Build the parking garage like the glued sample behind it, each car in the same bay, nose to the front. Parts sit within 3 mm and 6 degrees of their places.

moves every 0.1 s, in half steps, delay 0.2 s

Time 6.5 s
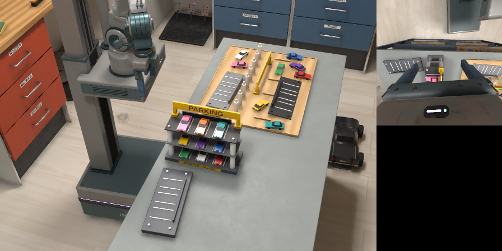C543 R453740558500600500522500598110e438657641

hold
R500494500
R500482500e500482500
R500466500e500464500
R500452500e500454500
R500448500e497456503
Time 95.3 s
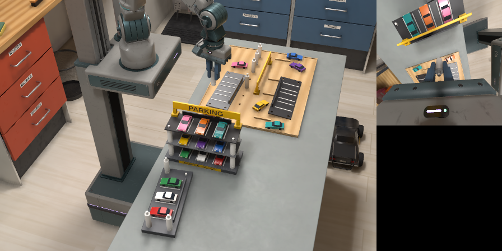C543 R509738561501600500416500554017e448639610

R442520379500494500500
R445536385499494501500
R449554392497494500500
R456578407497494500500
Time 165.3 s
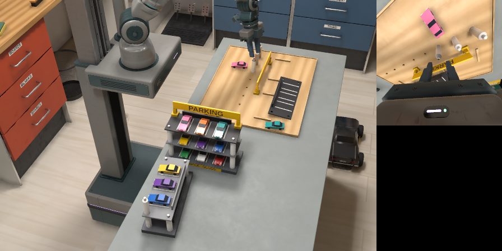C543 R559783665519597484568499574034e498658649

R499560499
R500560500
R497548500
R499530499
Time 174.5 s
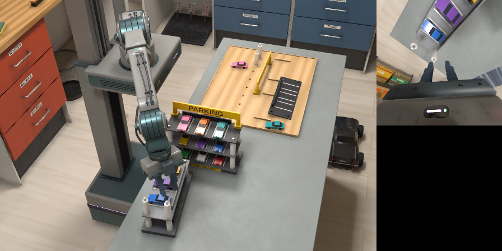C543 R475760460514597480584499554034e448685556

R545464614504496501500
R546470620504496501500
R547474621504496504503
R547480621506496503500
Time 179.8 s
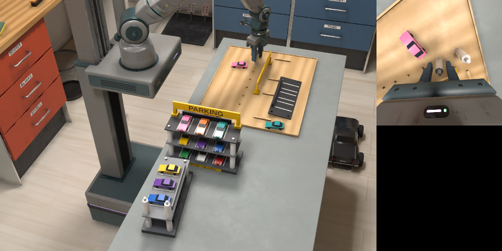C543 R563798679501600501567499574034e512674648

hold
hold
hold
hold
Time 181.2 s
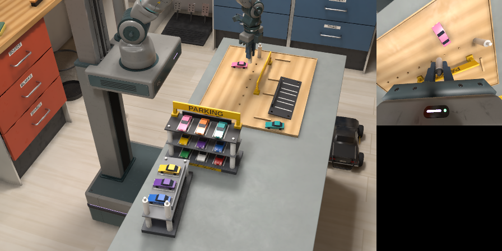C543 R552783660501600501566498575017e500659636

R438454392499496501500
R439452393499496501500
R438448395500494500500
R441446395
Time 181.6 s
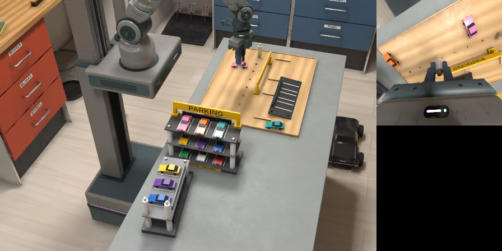C543 R539774637501600500563499578017e485649625

R441444395499496501500
R442444396500496503500
R442444396500494503500
R441444398
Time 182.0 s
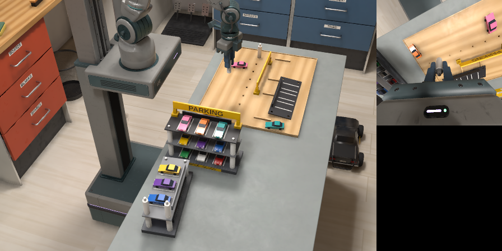C543 R526763615501600500560499580017e467641620

R441442398500496500500
R441444395500496500500
R441446395499494501500
R440452392499494501500
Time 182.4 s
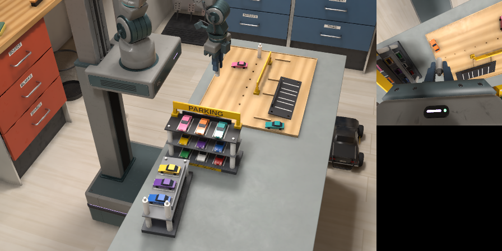C543 R513751594501600501557499582017e453637623

R440456392
R438464389500496500500
R436474388500494500500
R435488386499494501500e491508452
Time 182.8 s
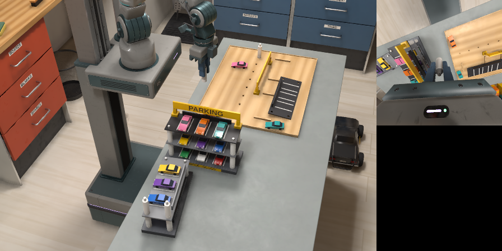C543 R501741571501600500554499584017e447636623

R436500385499494501500
R436516385
R438530389499496499500
R439546393497496500500
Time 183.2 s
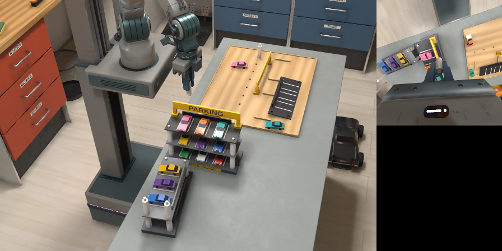C543 R487739548500600501551499586017e445637614

R442558399499494501500
R451570410499496501500
R461578426497496500500
R467584442
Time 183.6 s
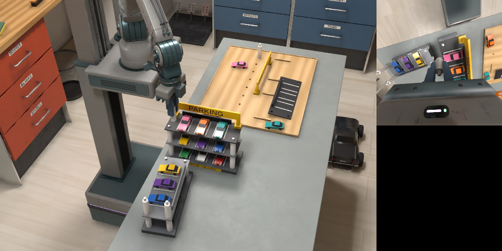C543 R474749526500600501548499588017e444644597

R474582455499498499500
R487570473
R496550490
R501528501499500501500
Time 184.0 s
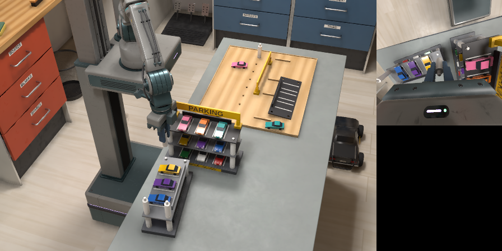C543 R468766514501600500546500589017e443653582

R503514503
hold
hold
hold
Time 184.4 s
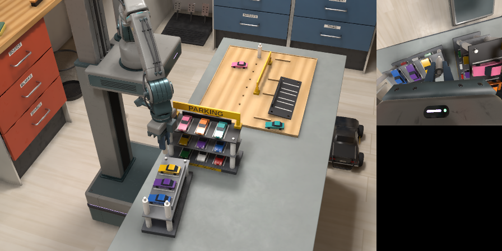C543 R468771514500600500546500589017e444656578

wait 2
R499506499
R499514499501500499500
R499522499
R500524500
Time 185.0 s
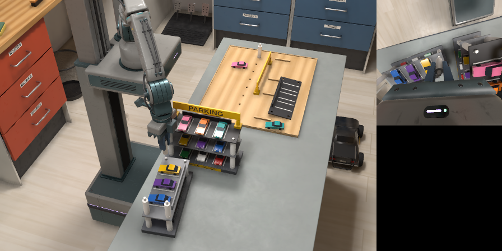C543 R468772514500600500546500589017e444656578

R500520500
R500516500
R500512500
R500512500
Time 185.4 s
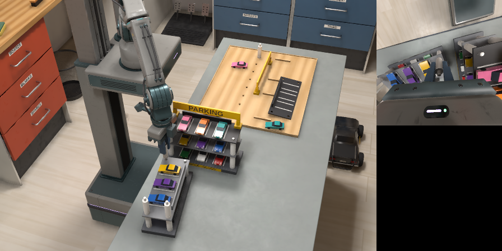C543 R468777514501600500546499589017e444659575

R500510500
R500510500e494506494
hold
hold
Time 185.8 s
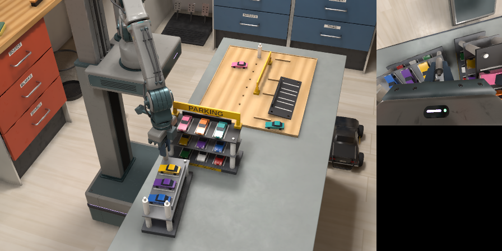C543 R468779514501600500546500589017e445660574

hold
R500500500501500501514
R500500500500500500513
R500502500500500500500
hold
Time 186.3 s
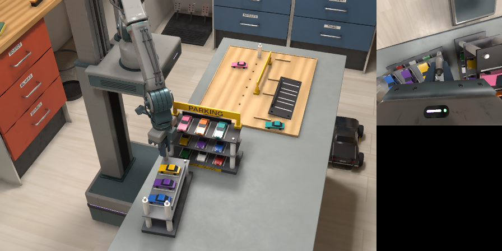C543 R467779514500600500546500589017e444660574

hold
hold
hold
hold
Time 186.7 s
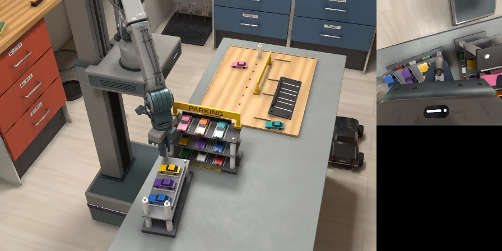C543 R468779514501600500546500589017e444660574

hold
hold
R500480500
R500458503
R503434506
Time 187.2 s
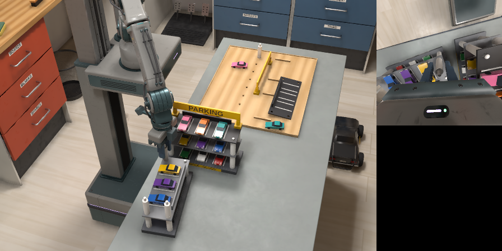C543 R467779514500600500546499589030e444661573

R507420513
R516406527
R525404546500500500505
R535416565
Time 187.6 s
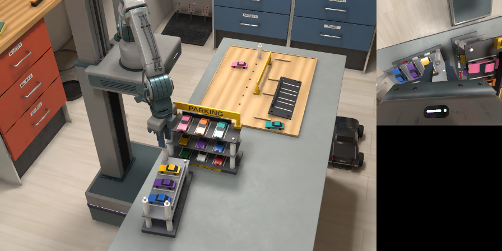C543 R468765516501600500546500589030e443655580

R542434577
R552452593
R558466607
R562478617
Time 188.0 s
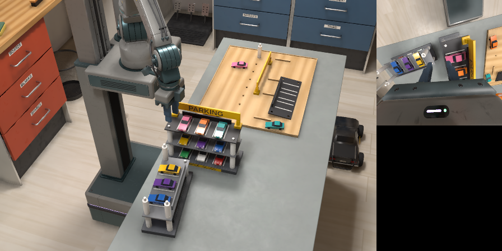C543 R476749529501600500546500589035e444645595

R562486617
R564492615
R565498616
R565504616
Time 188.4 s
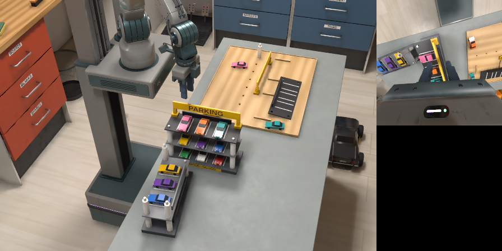C543 R489745553500600500546500589035e446638611

R564508618
R564512615
R564514615
R564516615
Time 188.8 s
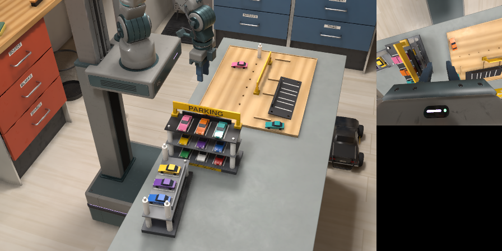C543 R504746580500600500546500589035e448636624

R564518615
R564522615e530506495
R564524615e538508490
R562524614
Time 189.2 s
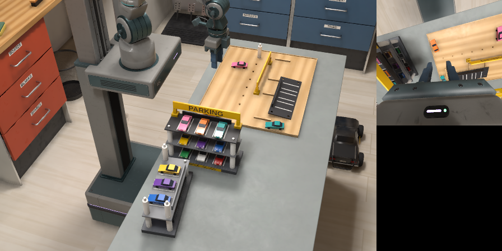C543 R516749601500600500546500589035e451636626

R564524615
R564526615
R565528614
R564530612
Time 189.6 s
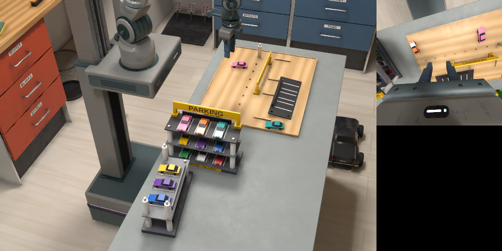C543 R529754625500600500546500589035e461638624

R562530614
R562530614
R562528614
R562530614e580548538
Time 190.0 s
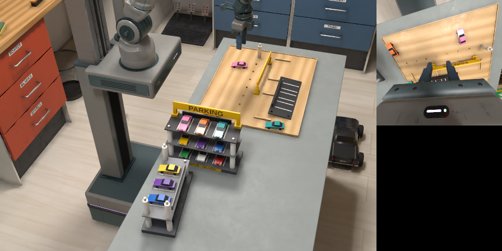C543 R543760649500600501546499589035e477644626

R562530614e577552544
R564534612e574558553
R561538609e570562560
R555552601499498499500e566568561
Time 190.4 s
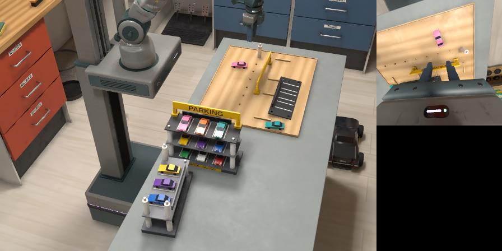C543 R556767673500600501547499589035e494654634

R548560586
R530558552
R514546522
R503526503
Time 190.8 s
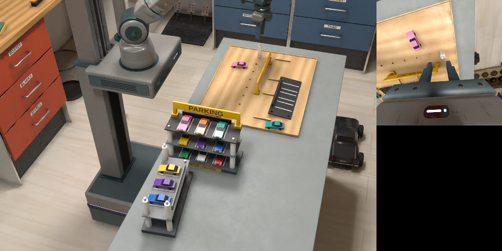C543 R567778693500600500546500589035e508668647

R501514499
hold
hold
hold
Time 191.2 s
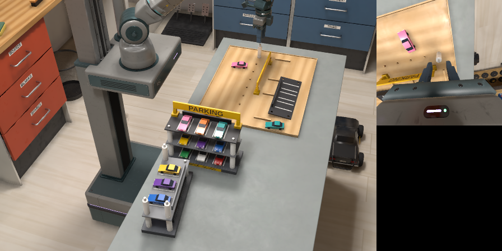C543 R568783694500600500546500589035e511673650

hold
hold
R499520499
R497542497501502499500
R497562497
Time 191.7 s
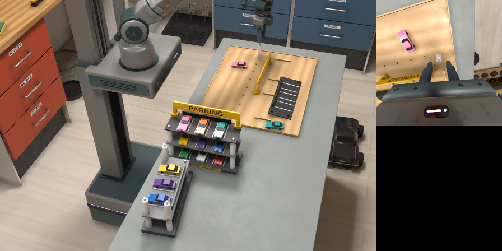C543 R568783694500600501546499589035e511673650

R500562497
R500548497
R501530499
R500516500
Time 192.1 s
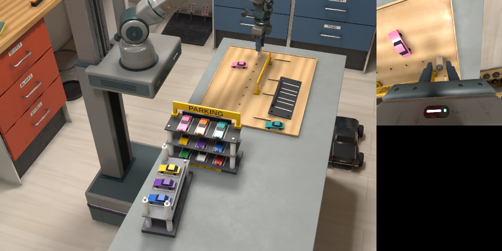C543 R568795693501600501547499588035e515678651

R500508500
hold
hold
R500500500500500500465
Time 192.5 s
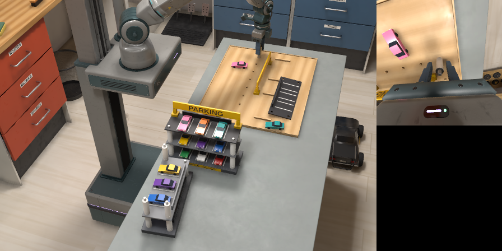C543 R568798693501600501547499588035e516681652

hold
hold
hold
hold
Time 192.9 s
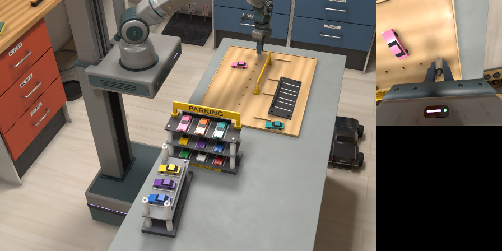C543 R568798693501600501547499588017e516681652

hold
R499482499
R496464493
R484446465
R469442434e465440447
R459444407e458434431
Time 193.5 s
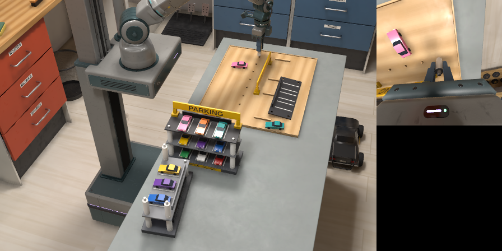C543 R567794692501600501547498588017e515678651

R452454392e451436430
R449460386e444440431
R447460385e441446434
R447458385e435448437
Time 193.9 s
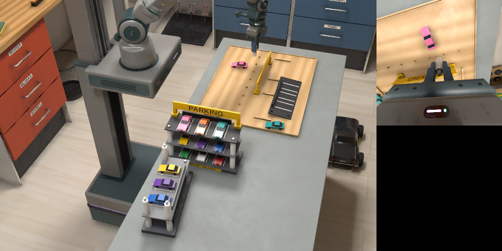C543 R558783673501600501547498588017e506665639

R449456386e431452442
R449454389e429454447
R450450390e424456454
R450448390e420460462
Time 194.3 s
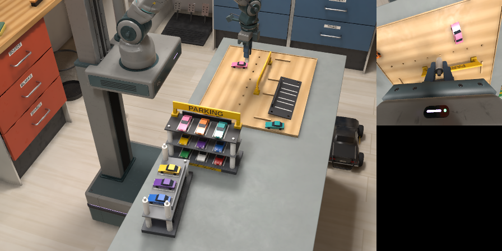C543 R548774649502600501547498589017e492654626

R450446390
R452444392
R453442393
R453442393
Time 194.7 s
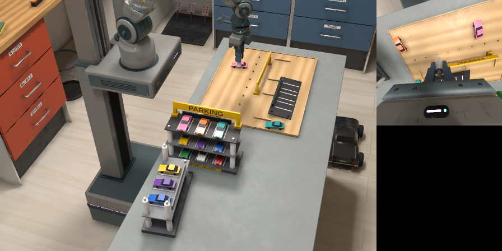C543 R537763627502600501546498589017e475645618

R450442393
R450442393
R452444392
R453448390
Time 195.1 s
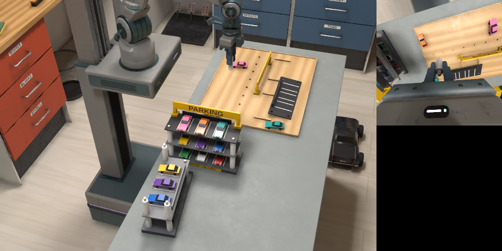C543 R527751604502600501546499589017e459639618

R452450389499500501500
R449456389
R449460386
R449472383
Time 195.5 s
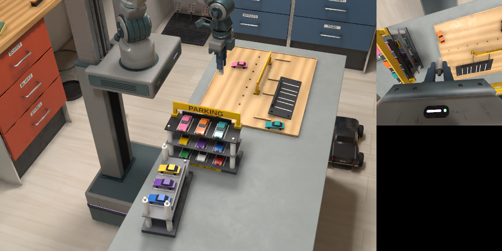C543 R517740582501600500546499589017e451637619

R447482382e488510455
R446496381e489516442
R446508381
R449524383
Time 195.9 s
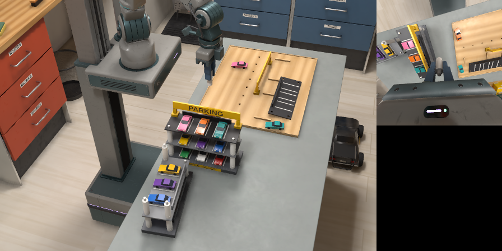C543 R506735558501600500546499589017e448638613

R450538388
R452554392
R455566397
R461578409
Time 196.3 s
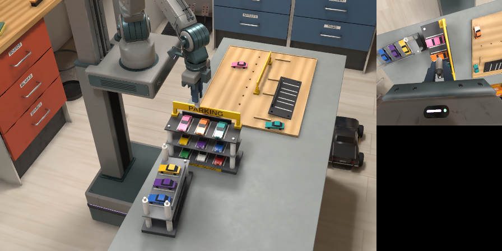C543 R495741534501600500546499589017e447643599

R466586423
R472588437
R480584452e496548441
R488568475
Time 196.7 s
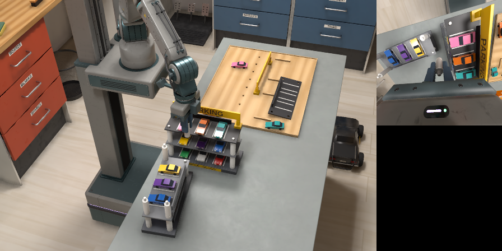C543 R486757515501600500546499589017e446653582

R496550490
R500528500
R501514501
hold
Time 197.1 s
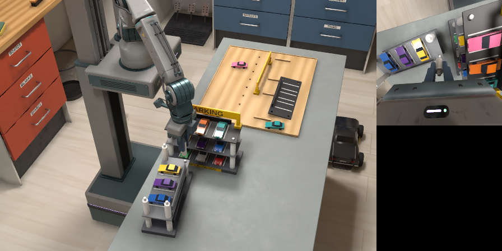C543 R484770510501600500546500589017e446661573

hold
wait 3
R500506503
R500514503
R500524503
